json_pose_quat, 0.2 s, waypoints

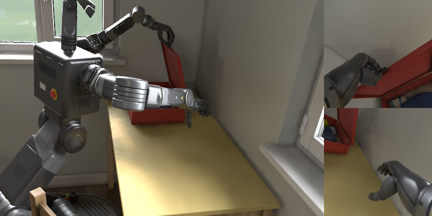R 362 -440 201, 31 5 -95, 94 13 31, 76, tips 15 1 125, 21 92 125, 4 92 126, -13 93 122, -28 94 107. L 630 13 391, 30 -20 -93, -78 51 -36, 2, tips 16 -41 122, 21 -58 124, 4 -59 124, -13 -58 122, -28 -59 109. Base. Camera -632 -1175 818, 66 62 -43, 71 -70 8
{"right": {"position": [0.362, -0.440, 0.201], "rotation": [0.101, 0.648, 0.745, 0.120], "gripper": 0.076, "thumb": [0.015, 0.001, 0.125], "index": [0.021, 0.092, 0.125], "middle": [0.004, 0.092, 0.126], "ring": [-0.013, 0.093, 0.122], "little": [-0.028, 0.094, 0.107]}, "left": {"position": [0.630, 0.013, 0.391], "rotation": [0.085, -0.468, 0.865, -0.160], "gripper": 0.002, "thumb": [0.016, -0.041, 0.122], "index": [0.021, -0.058, 0.124], "middle": [0.004, -0.059, 0.124], "ring": [-0.013, -0.058, 0.122], "little": [-0.028, -0.059, 0.109]}, "base": [0.000, 0.000, 0.000]}

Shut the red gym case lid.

{"right": {"position": [0.362, -0.441, 0.201], "rotation": [0.099, 0.649, 0.745, 0.119], "index": [0.021, 0.093, 0.125]}, "left": {"position": [0.617, 0.022, 0.384], "rotation": [0.095, -0.469, 0.860, -0.174], "gripper": 0.000, "thumb": [0.016, -0.042, 0.122], "index": [0.021, -0.055, 0.124], "middle": [0.004, -0.059, 0.125], "ring": [-0.012, -0.058, 0.122], "little": [-0.028, -0.058, 0.109]}}
